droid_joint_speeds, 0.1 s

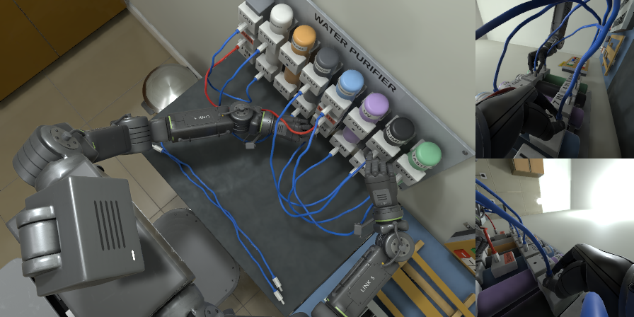R joints 23 34 -14 79 -44 53 62, 591 -196 311, 70 61 -37, -8 58 81, 2, tips 18 29 104, 14 50 106, 5 38 52, -8 36 47, -18 35 43. L joints 24 11 -39 68 -51 25 42, 582 -38 149, 71 -46 -53, -2 73 -68, 2, tips 14 -29 104, 13 -50 105, 5 -38 53, -9 -36 47, -19 -35 43. Torso joints 876. Base. Camera 184 -177 1286, 17 19 -97, 74 -67 0

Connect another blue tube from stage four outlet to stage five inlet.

[-0.32, 0.29, -0.10, 0.72, -0.15, -0.73, 0.57, 1.00, 0.000, 0.000, 0.000, 0.000, 0.000, 0.000, 0.000, 0.000, 0.000, 0.000, 0.000, 0.000, 0.000, 0.000, 0.000, 0.03, -0.06, 0.10, -0.14, 0.03, 0.22, -0.21, 1.00, 0.000, 0.000, 0.000, 0.000, 0.000, 0.000, 0.000, 0.000, 0.000, 0.000, 0.000, 0.000, 0.000, 0.000, 0.000, 0.000, 0.000, 0.000, 0.00]
